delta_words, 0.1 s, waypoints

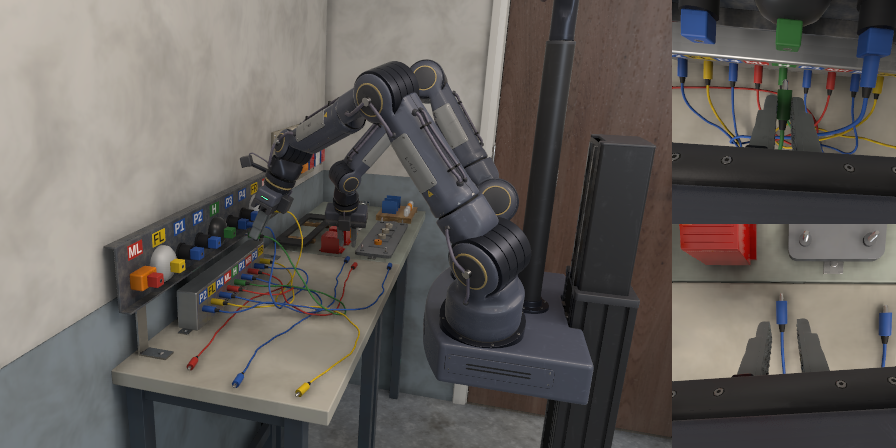R 49 502 1548, 7 92 40, 99 -1 -17, 24. L -172 397 1278, -39 91 10, 26 0 97, 12. Base. Camera 571, 1 28 96, 100 -3 0

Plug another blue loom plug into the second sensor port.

R left 3 down 12 away 2 tipaway 1 cw 5 L left 4 down 1 tipaway 0 close 12 B500500500
